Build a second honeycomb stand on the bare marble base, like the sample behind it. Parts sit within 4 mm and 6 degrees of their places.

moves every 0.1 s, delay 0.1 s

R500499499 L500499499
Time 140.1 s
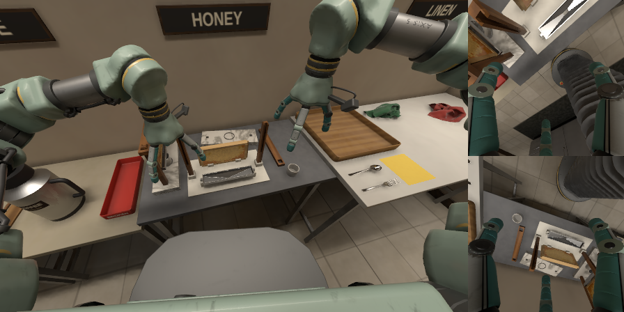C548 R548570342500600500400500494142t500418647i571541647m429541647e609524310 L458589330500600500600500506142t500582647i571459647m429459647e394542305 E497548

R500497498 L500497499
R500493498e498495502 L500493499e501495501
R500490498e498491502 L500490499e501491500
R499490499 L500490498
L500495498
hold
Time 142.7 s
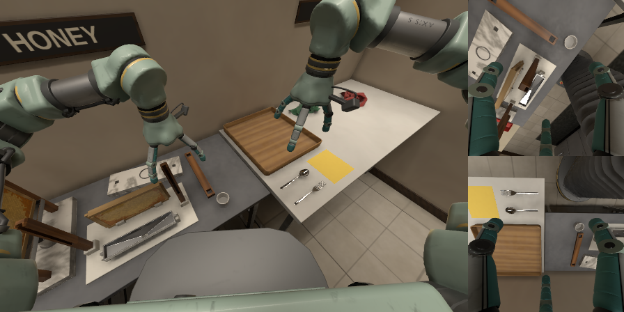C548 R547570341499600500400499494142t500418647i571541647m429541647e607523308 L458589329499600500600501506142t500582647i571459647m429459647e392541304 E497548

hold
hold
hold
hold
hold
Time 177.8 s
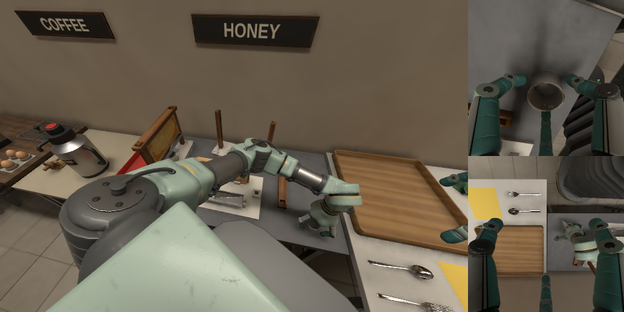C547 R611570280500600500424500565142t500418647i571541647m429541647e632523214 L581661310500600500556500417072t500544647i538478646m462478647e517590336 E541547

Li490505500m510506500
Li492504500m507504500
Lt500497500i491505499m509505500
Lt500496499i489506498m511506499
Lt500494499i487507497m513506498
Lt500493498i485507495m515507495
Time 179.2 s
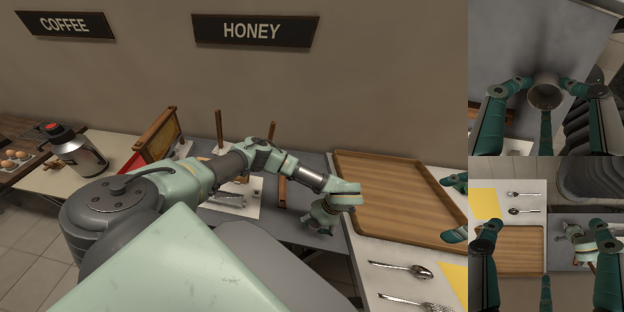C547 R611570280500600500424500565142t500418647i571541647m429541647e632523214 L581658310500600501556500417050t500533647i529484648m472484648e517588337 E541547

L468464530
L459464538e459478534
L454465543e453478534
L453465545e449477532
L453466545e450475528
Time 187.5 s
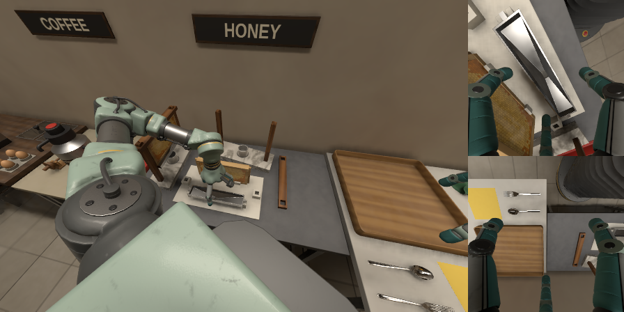C547 R612570280500600500424500565142t500418647i571541647m429541647e633524213 L482645339499600493479493402117t500567647i557466646m442467647e417563348 E541547

L500499499
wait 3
L500499499
hold
hold
L501508500
L501517500
L501524500
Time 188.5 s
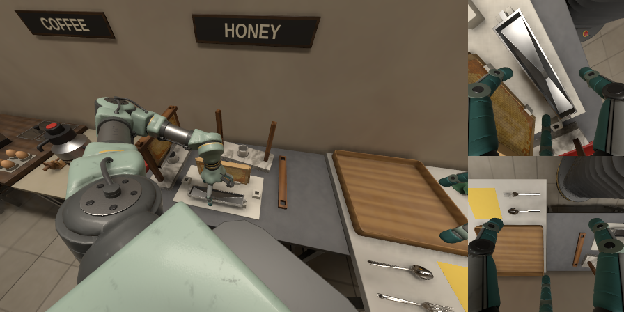C547 R612570280500600500424500565142t500418647i571541647m429541647e633524214 L483646339499600493479493402117t500567647i557466646m442467647e417563349 E541547

L501525500
L500522500
L500518499
hold
L500504498
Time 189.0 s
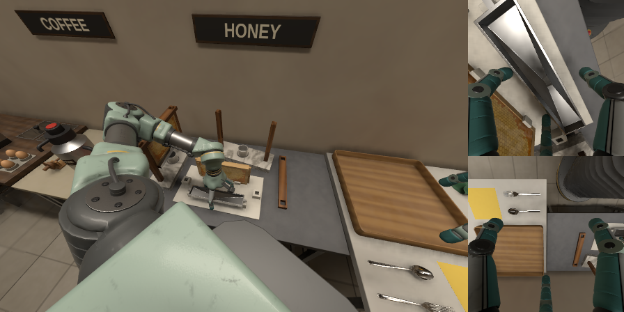C547 R612570280500600500424500565142t500418647i571541647m429541647e633524213 L483656340498600493479493402117t500567647i557466646m442467647e420567350 E541547

L500500499
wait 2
Lt500489500i491505500m509505500
Lt500477502i488507501m512506501
Lt500479501i489507500m511506500
Lt500481501i493504500m507504500
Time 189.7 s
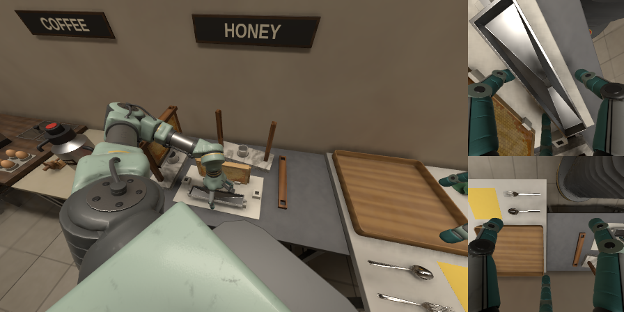C547 R612570280500600500424500565142t500418647i571541647m429541647e633524214 L483657340499600493479493402099t500555648i551470647m449471647e420568350 E541547

Lt500482500
Lt500484499i496503499m505503499
Lt500482498i495505500m506504499
Lt500479495i495507499m507507498
Lt500478494i494510500m507511499
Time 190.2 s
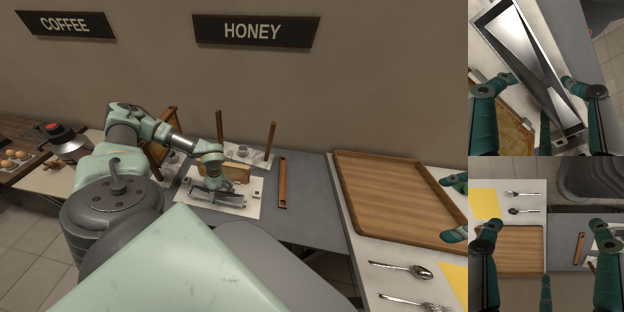C547 R612570280500600500424500565142t500418647i571541647m429541647e633524214 L483656340499600493479493402078t500535649i545472646m456471646e420568350 E541547

Lt500477492i494514499m506514498
Li493517499m506517499
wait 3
L500488499
L500476499
L500461499
L500452500500498500500
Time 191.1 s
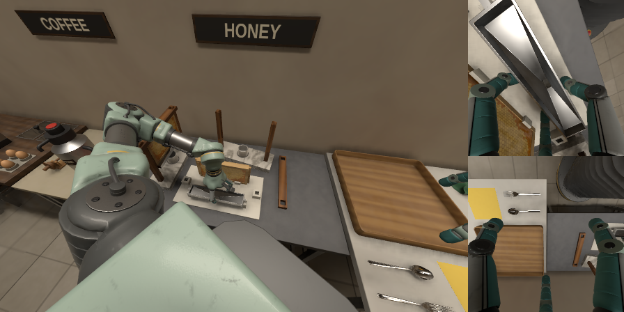C547 R612570280500600500424500565142t500418647i571541647m429541647e633524214 L483654340499600493479493402076t500534650i544472646m456472646e419567349 E541547

L501440501500496500500
L503432504500493500500
L505428509499487500500
L507430513499482500500
L509442518499475500500
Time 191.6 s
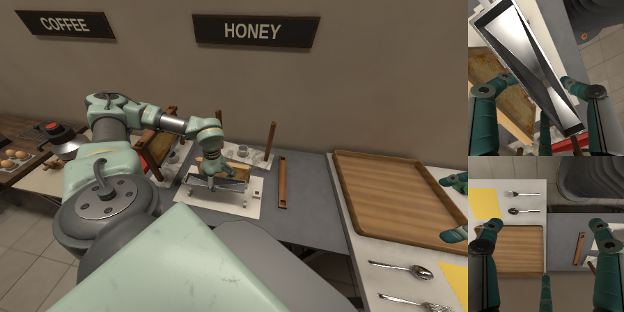C547 R612570280500600500424500565142t500418647i571541647m429541647e633524214 L484630341499600493486493401076t500534650i544472646m456472646e415558348 E541547

L511456522500470500500
L512468524500467500500
L512474525500466500500
L512475525500466500500
Re500501502 L512476525500466500500e513492507
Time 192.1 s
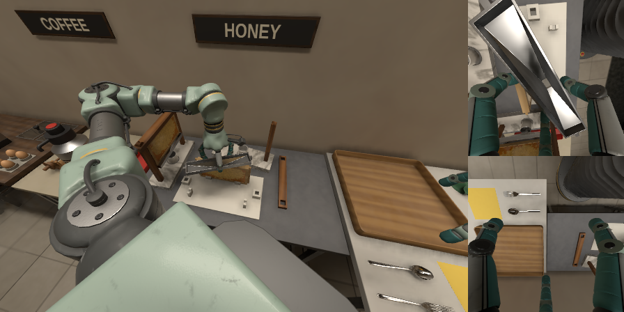C547 R612570280500600500424500565142t500418647i571541647m429541647e633524213 L488612351503600493527493404076t500534650i544472647m456472646e416554349 E541547

L512475525500466500500
L512475526500466500500
L512475525500465500500
L513475525500465500500
L512476525500466500500
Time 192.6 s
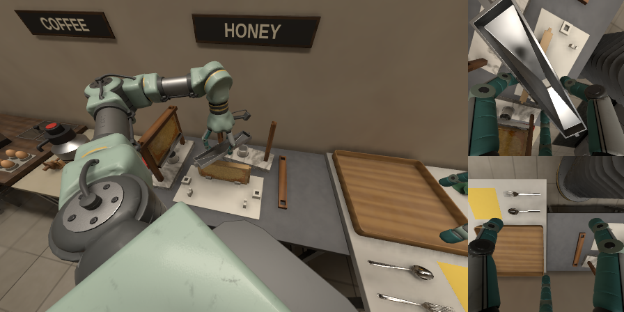C547 R612570280500600500424500565142t500418647i571541647m429541647e633524213 L493602362506600494569492429076t500534650i544472647m456472646e421551351 E541547

L513476525500466499500
L512475525501466499500
L512475525501466500500
L512475525501466500500
L513476525500466500500
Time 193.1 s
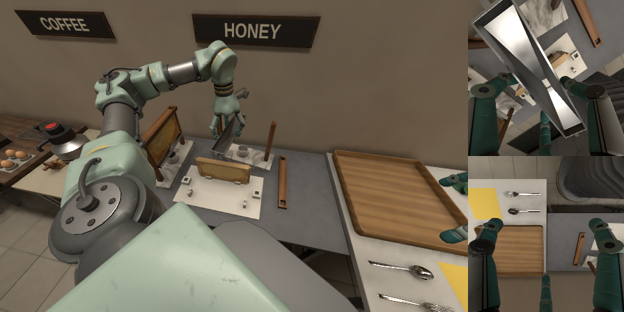C547 R612570280500600500424500565142t500418647i571541647m429541647e633524213 L498593373508600498595491470076t500534650i544472647m456472646e427548354 E541547

L513477524500466499500
L513479524500466500500
L513483525501466500500
L512488525501466500500
L512493525501466500500
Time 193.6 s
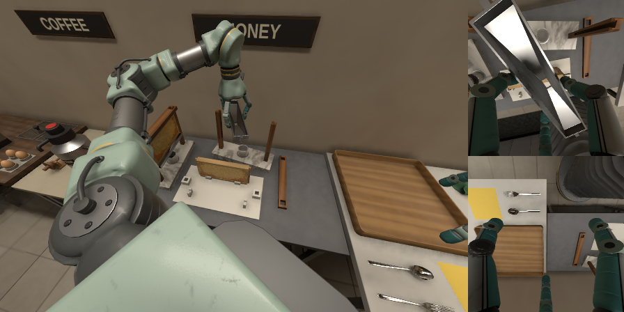C547 R612570280500600500424500565142t500418647i571541647m429541647e632524213 L503585383509600501599491514076t500534650i544472646m456472646e435545357 E541547

L512496524501466499500
L512498525501466500500
L513498525501466500500
L513498525501466500500
L513499524501466500500
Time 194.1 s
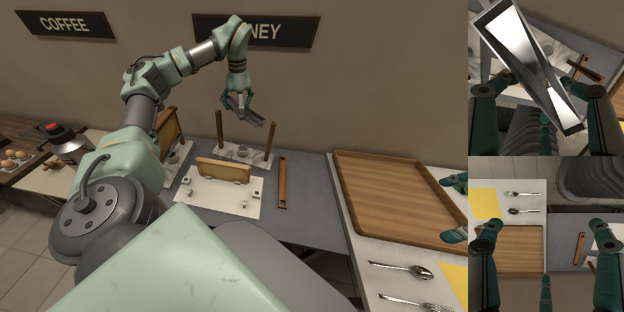C547 R612570279500600500424500565142t500418647i571541647m429541647e632524213 L508583394507600506580491559076t500534650i544472646m456472646e444544360 E541547

L512503524501466500500
L511508522501468500500
L508517516501477499500
L505523509501486499500
L502519502
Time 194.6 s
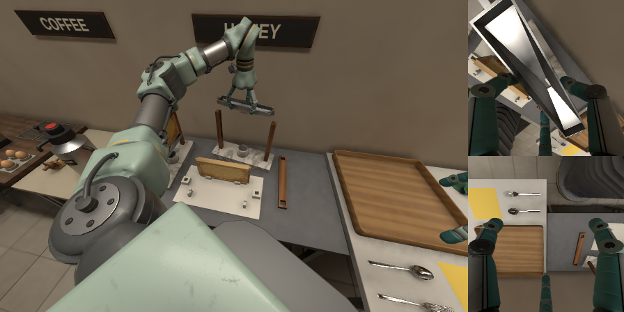C547 R611570279500600500424500565142t500418647i571541647m429541647e632524213 L513586406503600509541490591076t500534650i544472646m456472646e454546362 E541547

L500510500
hold
hold
hold
hold
hold
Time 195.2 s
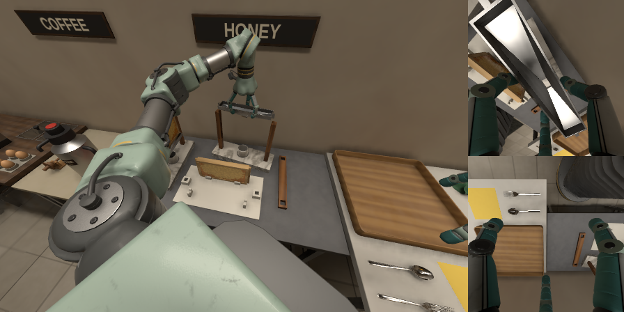C547 R611570279500600500424500565142t500418647i571541647m429541647e632524213 L514591407504599510536490593076t500534650i544472647m456472646e455549362 E541547

hold
L499497497
hold
hold
L500498498
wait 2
L500499498
L500501498
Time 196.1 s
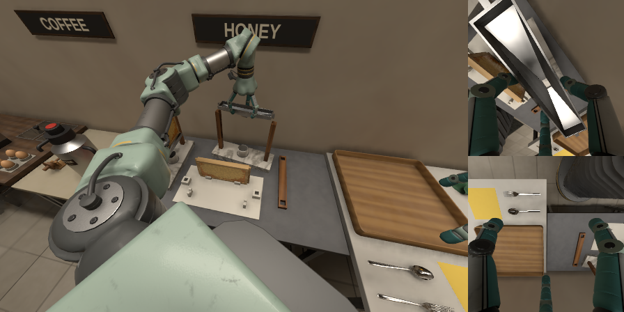C547 R611570279500600500424500565142t500418647i571541647m429541647e632524213 L513591406504599510536490593076t500534650i544472647m456472646e454549362 E541547

L500503498499500500500
L500505497
L500505497
L500505497
L500505498
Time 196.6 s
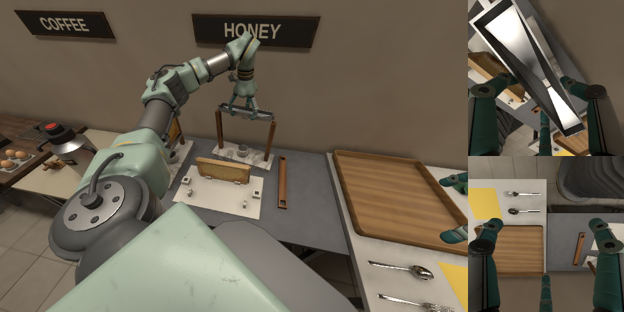C547 R611570279500600500424500565142t500418647i571541647m429541647e632524213 L514594406504600509536491593076t500534650i544472646m456472646e454550362 E541547

L500505498
L500505498
L500505498
L499505498
L499505498
